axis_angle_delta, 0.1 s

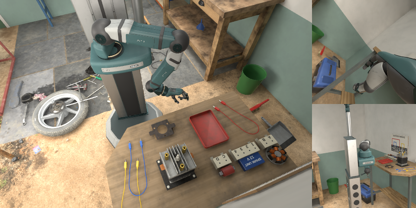R 182 373 694, 25 43 -87, 18 86 47, 35, tips 15 12 124, 15 81 125, 6 44 74. Base. Camera 824 123 1631, -57 6 -82, 18 98 -5

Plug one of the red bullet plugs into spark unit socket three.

position: 1.8 3.7 4.0; rotation: -0.31 -0.86 0.41 6.0; gripper: 2.1; thumb: 0.0 1.0 0.0; index: 0.0 -1.2 0.0; middle: 0.0 0.0 0.0
